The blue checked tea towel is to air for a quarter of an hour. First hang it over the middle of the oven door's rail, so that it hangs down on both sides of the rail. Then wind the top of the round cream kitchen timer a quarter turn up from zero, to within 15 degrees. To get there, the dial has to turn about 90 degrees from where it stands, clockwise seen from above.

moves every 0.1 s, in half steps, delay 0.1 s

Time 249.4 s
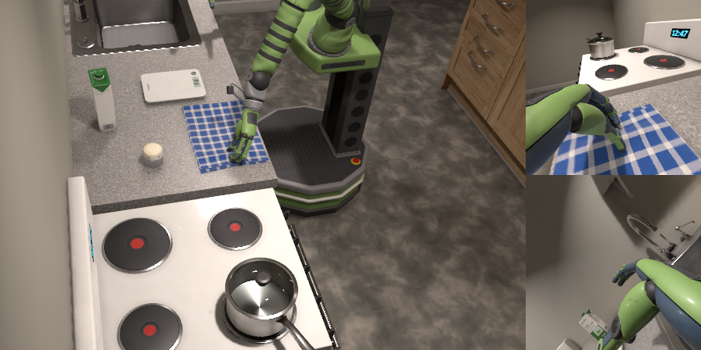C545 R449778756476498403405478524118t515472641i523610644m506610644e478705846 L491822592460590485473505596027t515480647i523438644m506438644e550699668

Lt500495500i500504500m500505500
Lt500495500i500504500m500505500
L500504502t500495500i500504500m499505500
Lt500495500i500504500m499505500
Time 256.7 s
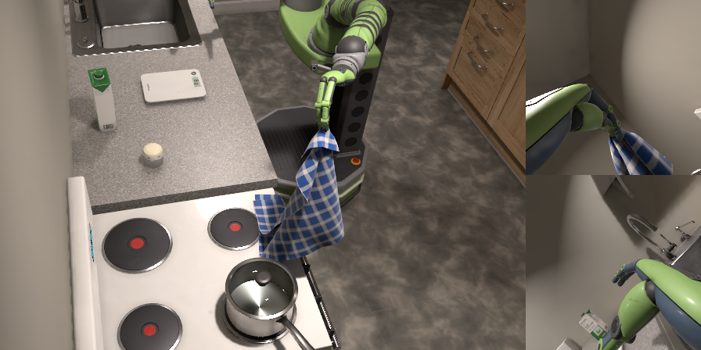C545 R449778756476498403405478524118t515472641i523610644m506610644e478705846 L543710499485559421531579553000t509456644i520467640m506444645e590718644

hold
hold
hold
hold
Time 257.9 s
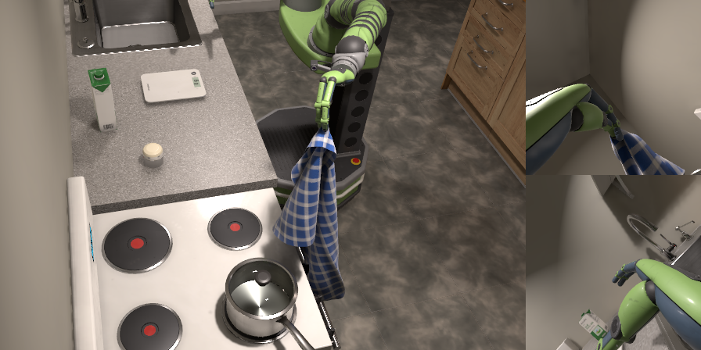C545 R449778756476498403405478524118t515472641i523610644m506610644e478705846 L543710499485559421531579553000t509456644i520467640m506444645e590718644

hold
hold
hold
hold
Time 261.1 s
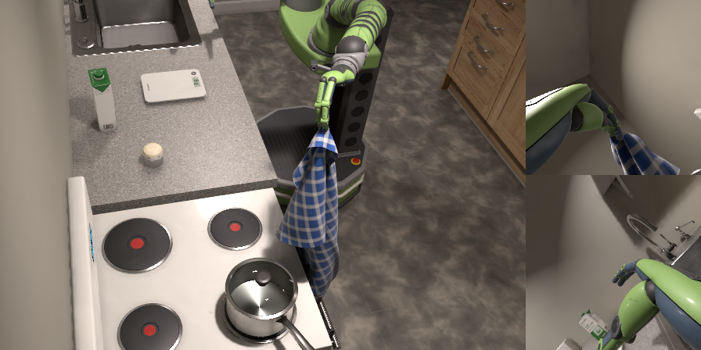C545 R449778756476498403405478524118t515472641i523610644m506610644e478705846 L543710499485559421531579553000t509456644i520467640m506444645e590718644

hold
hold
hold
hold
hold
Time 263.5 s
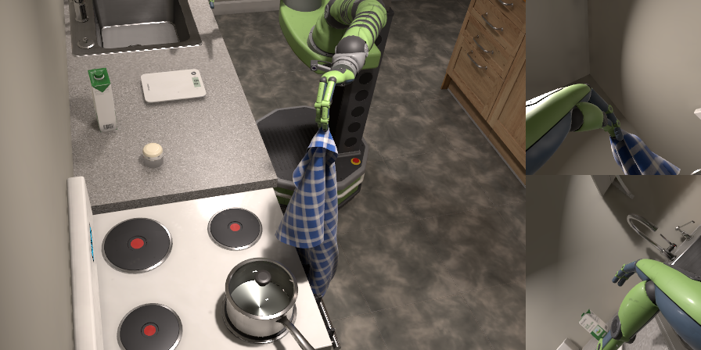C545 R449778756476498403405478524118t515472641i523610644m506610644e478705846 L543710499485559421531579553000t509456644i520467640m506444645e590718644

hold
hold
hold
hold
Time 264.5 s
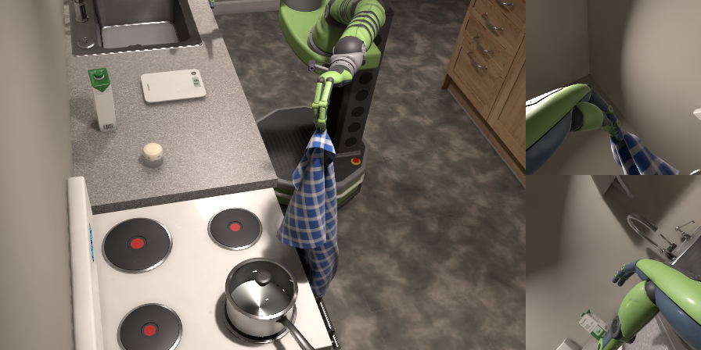C545 R449778756476498403405478524118t515472641i523610644m506610644e478705846 L540711500485559421532579553000t509456644i520467640m506444645e589717645

L415514516500506500500
L409520518500506500500
L407524522500506500500
L409528524500508500500
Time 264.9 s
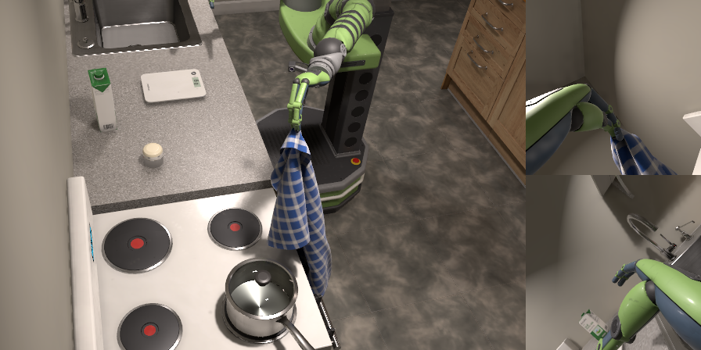C545 R449778756476498403405478524118t515472641i523610644m506610644e478705846 L526714502482560422533578552000t509456644i520467640m506444645e581717645

L421528524500508500500
L435528521
L443524521498504502500
L437528523498506502500e433494521
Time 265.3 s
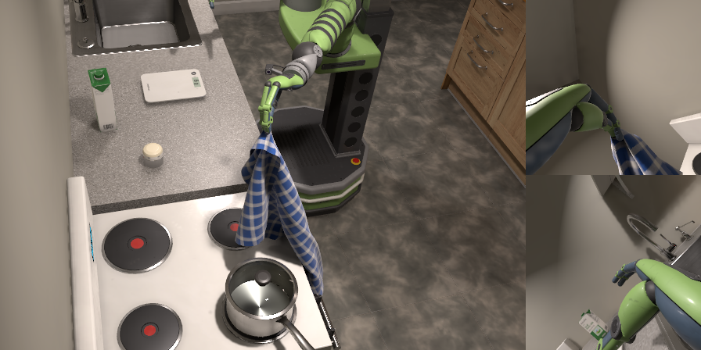C545 R449778756476498403405478524118t515472641i523610644m506610644e478705846 L510720505478560423536578551000t509456644i520467640m506444645e570715648

L427534527498506500500
L421544527500506498500
L419550530500506498500
L423556529500508498500
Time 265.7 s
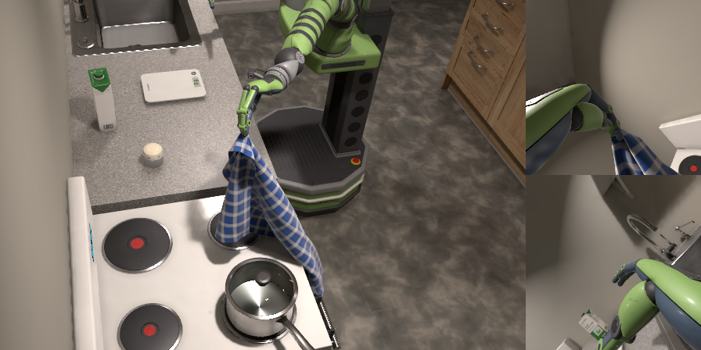C545 R449778756476498403405478524118t515472641i523610644m506610644e478705846 L497727509475560424537579549000t509456644i520467640m506444645e558714652

L427560531500508498500
L431564531502508498500
L431566531
L433568531502506498500
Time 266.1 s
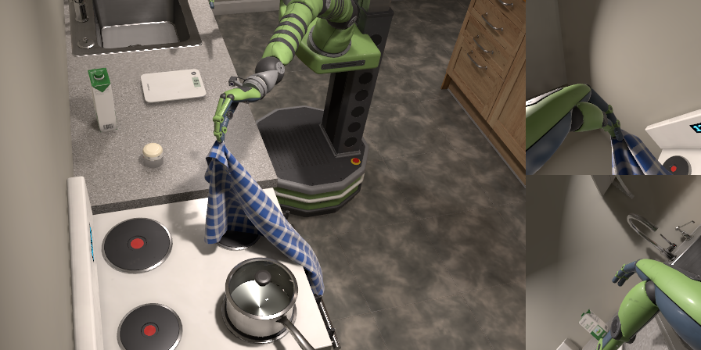C545 R449778756476498403405478524118t515472641i523610644m506610644e478705846 L481739515472561426541578548000t509456644i520467640m506444645e545717655

L435570531502508498500
L441574529502508498500
L447578528502508498500
L453584528502506498500
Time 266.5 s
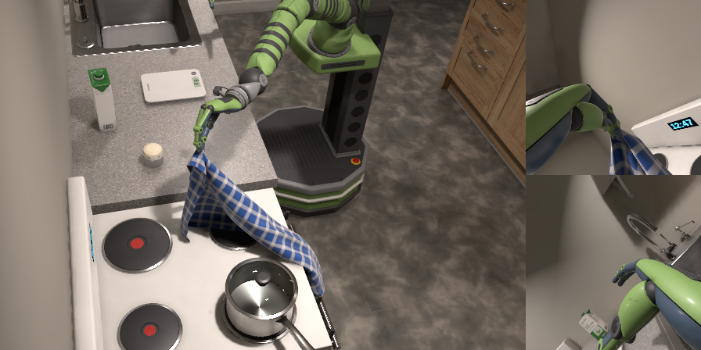C545 R449778756476498403405478524118t515472641i523610644m506610644e478705846 L471751519469562428544577547000t509456644i520467640m506444645e539721656

L461588526502506498500
L467592523502506498500
L469592523502506498500
L473584523502506500500
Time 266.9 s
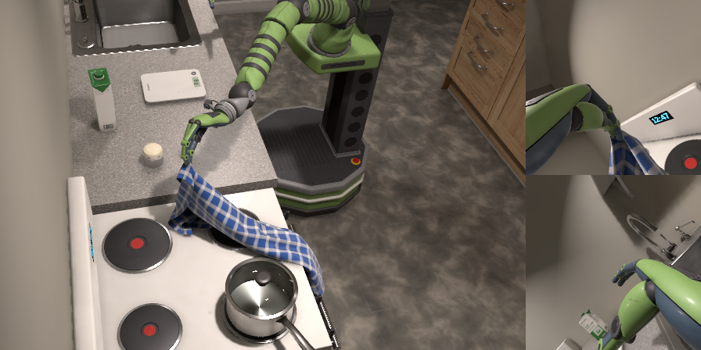C545 R449778756476498403405478524118t515472641i523610644m506610644e478705846 L463768524468563430547575546000t509456644i520467640m506444645e533727657

L475576521502506500500
L481560517
L487544513
L492524510500502498500
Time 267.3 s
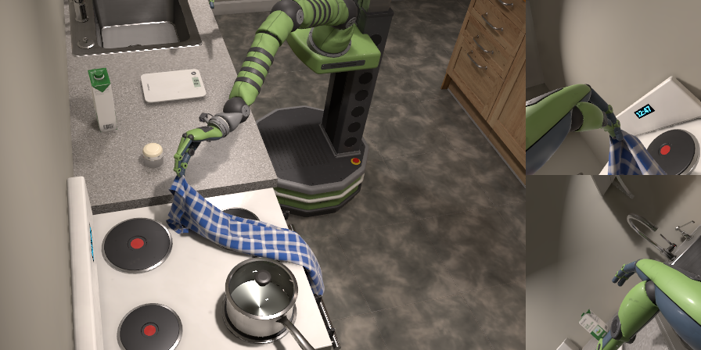C545 R449778756476498403405478524118t515472641i523610644m506610644e478705846 L458783527465564432548575546000t509456644i520467640m506444645e530733656

hold
hold
hold
hold
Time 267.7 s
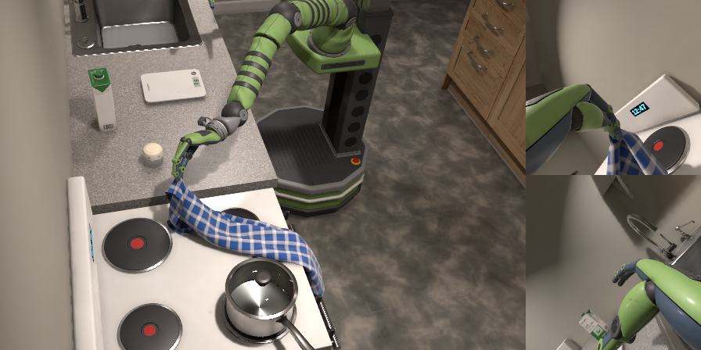C545 R449778756476498403405478524118t515472641i523610644m506610644e478705846 L457786528465565432549574545000t509456644i520467640m506444645e529735656

hold
hold
hold
hold
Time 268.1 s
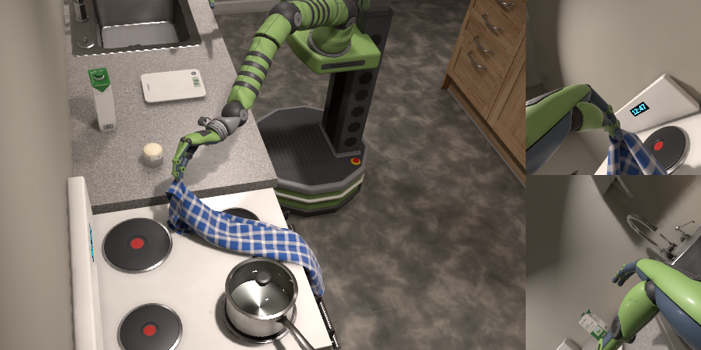C545 R449778756476498403405478524118t515472641i523610644m506610644e478705846 L457786528465565432549574545000t509456644i520467640m506444645e529735656

hold
hold
hold
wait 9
L492502506
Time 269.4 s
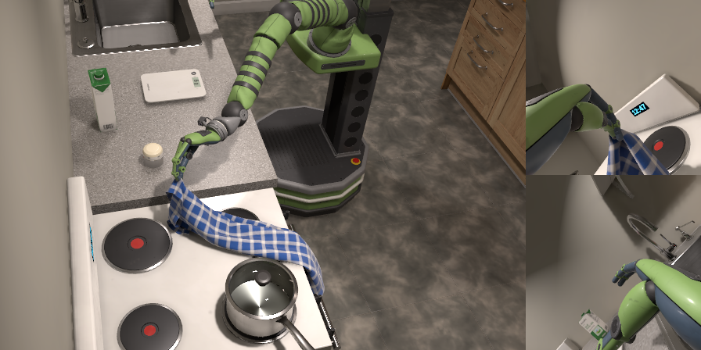C545 R449778756476498403405478524118t515472641i523610644m506610644e478705846 L457786528465565432549574545000t509456644i520467640m506444645e529735656

L482506509502500500500
L471516513
L465524514502500498500
L467540513
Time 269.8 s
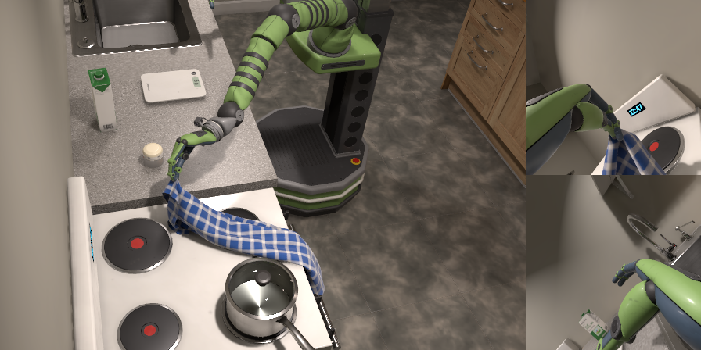C545 R449778756476498403405478524118t515472641i523610644m506610644e478705846 L453788529466566433550573546000t509456644i520467640m506444645e527736656

L472554511502500498500
L482566507502500498500
L488572507502500498500
L492568504502500498500
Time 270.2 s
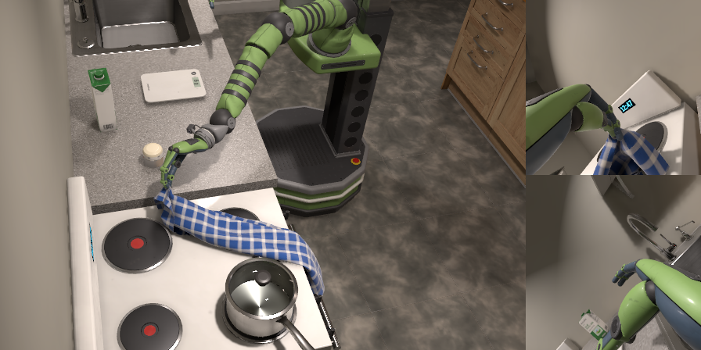C545 R449778756476498403405478524118t515472641i523610644m506610644e478705846 L448799531467567434551572547000t509456644i520467640m506444645e524744657

L494558506
L496544504500500498500
L498532504
L500516504
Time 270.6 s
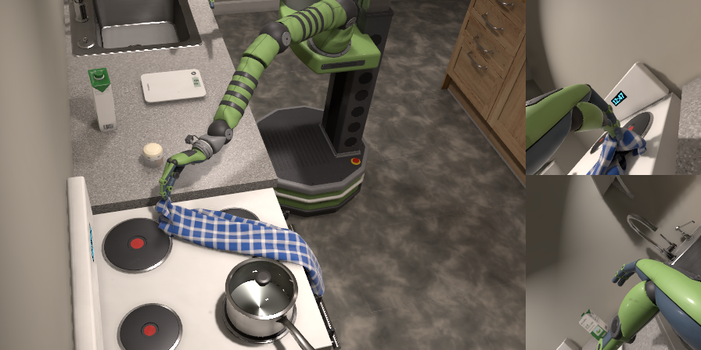C545 R449778756476498403405478524118t515472641i523610644m506610644e478705846 L447810531468568434552571548000t509455644i520467640m506444645e522752656

hold
L502498504500500500500
hold
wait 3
L484492511e488510507
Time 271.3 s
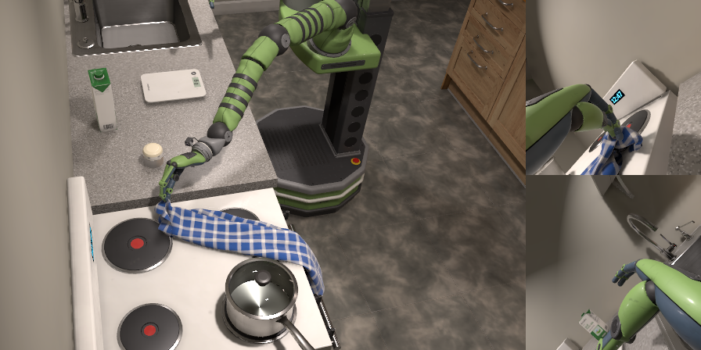C545 R449778756476498403405478524118t515472641i523610644m506610644e478705846 L447812531468568434552571548000t509455644i520467640m506444645e522754656

L469490519498502502500e481514515
L455488526496502504500
L457488526496502504500
L471490519496502504500
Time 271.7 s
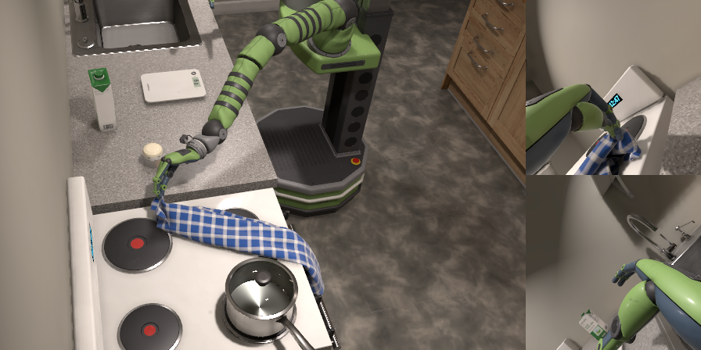C545 R449778756476498403405478524118t515472641i523610644m506610644e478705846 L441811534466567434551572547000t509455644i520467640m506444645e519756658

L486492511
hold
hold
hold
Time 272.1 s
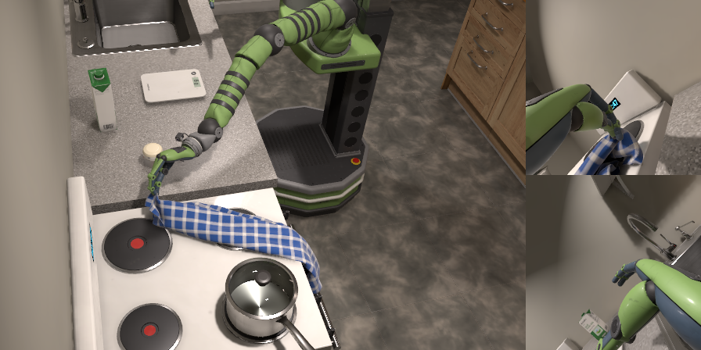C545 R449778756476498403405478524118t515472641i523610644m506610644e478705846 L438810536465566433551573546000t509455644i520467640m506444645e518757659

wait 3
L502494504
L502494506t507483498i500499500m500506497
L502492508t502521505i508466509m500478502
L504492508t500559501i507435507m500459501
Lt500568497i503436504m500454499
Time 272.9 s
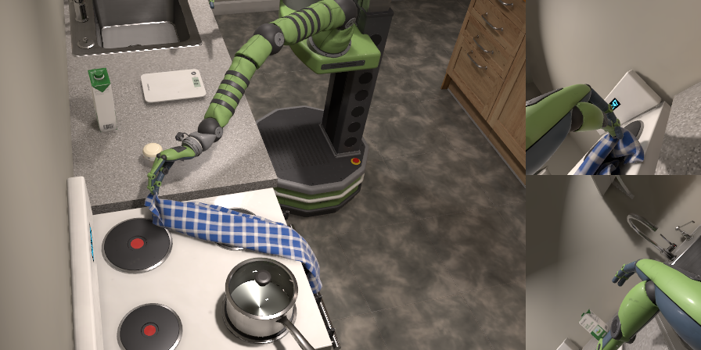C545 R449778756476498403405478524118t515472641i523610644m506610644e478705846 L438810536465566433551573546000t510454645i522461642m506439646e517756659

L506490506t505555492i498456496
L508484508t505528492i496479495m500482497
L511470514
L513456519
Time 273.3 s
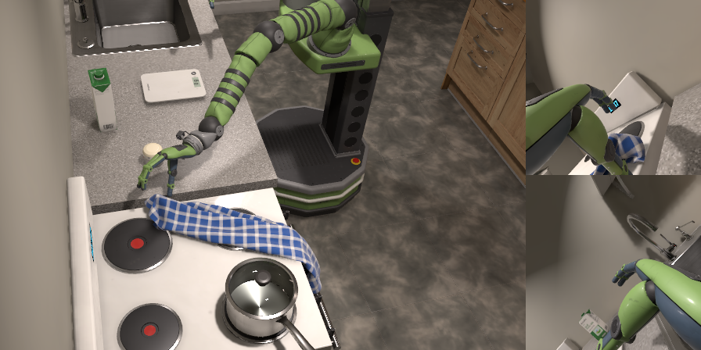C545 R449778756476498403405478524118t515472641i523610644m506610644e478705846 L439808537465566433551573545116t514524642i524394645m506393645e517753660

L519442523
L527436525
L537434524500498498500
L559436521500496498500t500499501
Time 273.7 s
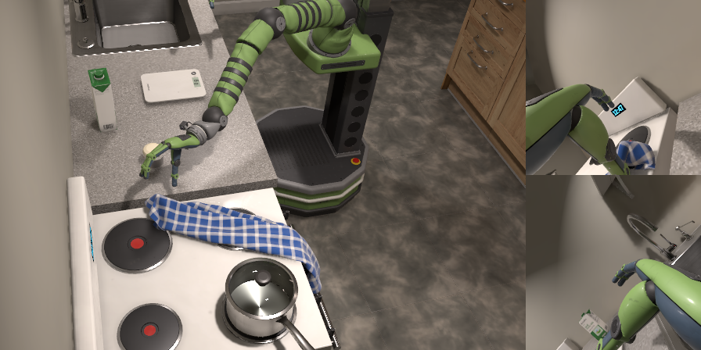C545 R449778756476498403405478524118t515472641i523610644m506610644e478705846 L442800540465565433551573545118t515529640i523389644m506389644e518742663

L579442517500494498500
L602458508500490500500
L618474499498488498500
L626486492498488498500
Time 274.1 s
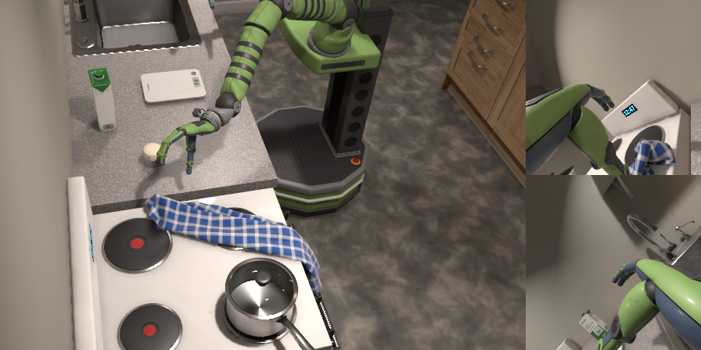C545 R449778756476498403405478523118t515472641i523610644m506610644e478705846 L455790543468565432549573547118t515527641i523389644m506389644e522726667

L626490490498488498500e532458501
L628490490498488498500e530464499
L626492490498488498500
L628490490498486498500
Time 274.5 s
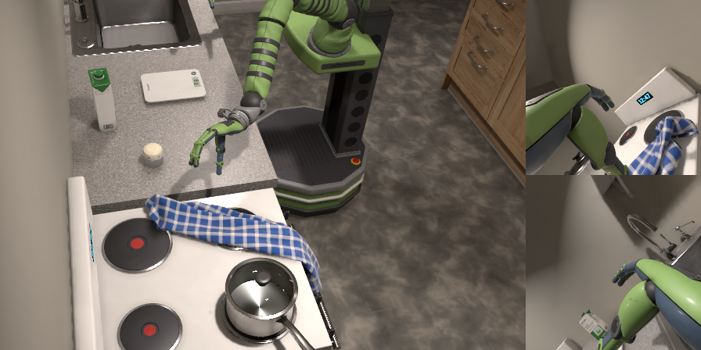C545 R449778756476498403405478523118t515472641i523610644m506610644e478705846 L477788540473565428546574549118t515527641i523389644m506389644e529717667

L628492490498486498500
L628490490498486498500
L628492488498488498500
L626502488498488498500
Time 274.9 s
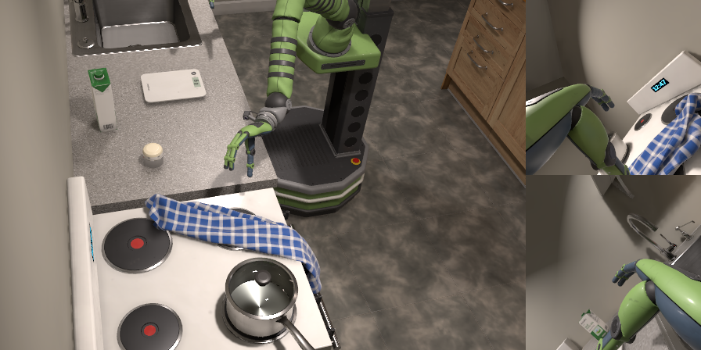C545 R449778756476498403405478523118t515472641i523610644m506610644e478705846 L501787538480564425543574552118t515527641i523389644m506389644e536712665

L628512486498488498500
L624528487498490498500e523514473
L620538487498492498500
L616548487498492496500
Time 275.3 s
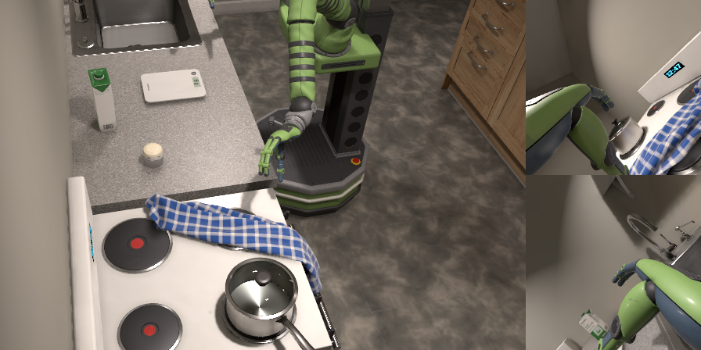C545 R449778756476498403405478523118t515472641i523610644m506610644e478705846 L524789535486563423540574554118t515527641i523389644m506389644e542711662

L613552485498492496500
L613554485498492496500
L613554485498492498500
L613554485498492498500
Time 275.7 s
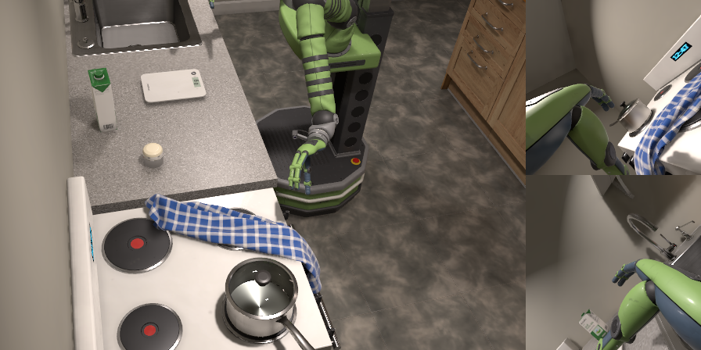C545 R449778756476498403405478523118t515472641i523610644m506610644e478705846 L545799532491562422539574555118t515527641i523389644m506389644e546718654

L613554485498492498500e526560457
L611558483498492498500e526566457
L607564483498494498500
L591580480498494498500
